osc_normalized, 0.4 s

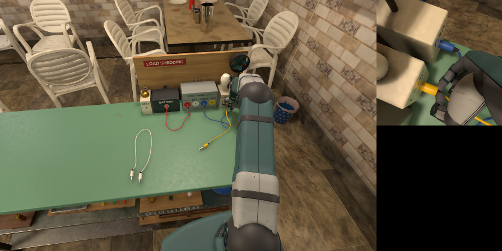R 727 -259 39, 50 44 -75, -16 -80 -58, 0, tips 14 37 104, 19 54 108, 7 44 65. Base. Head -15 49. Camera 12 154 769, 64 -17 -75, -26 -97 0

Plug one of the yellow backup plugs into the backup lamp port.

[-0.045, 0.007, 0.000, 0.000, 0.000, 0.000, 1.00, -0.009, -0.081, 0.042, -0.018, 0.089, 0.047, 0.000, -0.004, 0.015, 0.000, 0.000, 0.000, 0.000, 0.000]
